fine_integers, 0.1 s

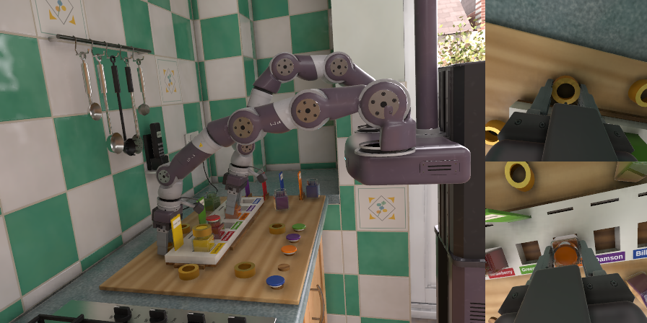R 533 -58 74, 26 1 -96, 0 -100 -1, 52. L 670 167 30, 20 0 -98, 4 -100 0, 50. Base. Camera 122 1064 443, 30 -94 -18, -95 -29 -10
53336,-5753,7439,-31072,-64,-4160,5174,66957,16699,2954,-31258,-614,-3079,5024,0,0,0

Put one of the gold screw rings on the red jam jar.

53423,-5820,7347,-31078,-60,-4145,6446,66951,16677,3705,-31256,-620,-3056,4033,6,2,0
